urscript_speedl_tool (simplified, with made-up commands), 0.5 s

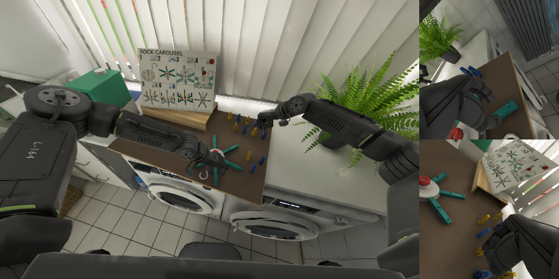R 239 458 463, 0 100 0, -68 0 73, 0, tips 18 37 68, 14 40 105, 6 37 62, -9 34 56, -19 33 50. L 26 522 267, -1 100 0, -100 -1 -7, 25, tips 12 -21 104, 20 -58 106, 6 -59 105, -8 -33 55, -18 -33 50. Base. Head 2 49. Camera 581, 0 76 65, 100 0 0

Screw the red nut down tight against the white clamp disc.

right: speedl(in_tool([0.001, 0.000, 0.000, 0.00, 0.00, 0.00]), a=5)
right: rq_move(255)
right: set_thumb([0.000, 0.000, 0.000])
right: set_index([0.000, 0.000, 0.000])
right: set_middle([0.000, 0.000, 0.000])
right: set_ring([0.000, 0.000, 0.000])
right: set_little([0.000, 0.000, 0.000])
left: speedl(in_tool([-0.092, -0.015, -0.039, 0.00, 0.00, -1.52]), a=5)
left: rq_move(142)
left: set_thumb([0.000, 0.005, 0.000])
left: set_index([0.000, -0.005, 0.000])
left: set_middle([0.000, -0.005, 0.000])
left: set_ring([0.000, 0.000, 0.000])
left: set_little([0.000, 0.000, 0.000])
set_base([0.000, 0.000, 0.000])
set_head([0.00, 0.00])
